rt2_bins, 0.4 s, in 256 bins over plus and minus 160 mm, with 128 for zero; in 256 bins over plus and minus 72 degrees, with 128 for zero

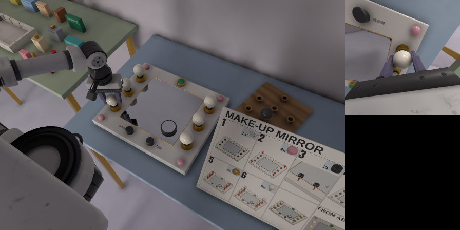R 560 246 80, 0 1 -100, -52 86 1, 44. Base. Camera 239 -264 787, 44 33 -83, 52 -85 -6

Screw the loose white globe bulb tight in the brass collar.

0 128 129 128 128 128 128 71 128 128 128
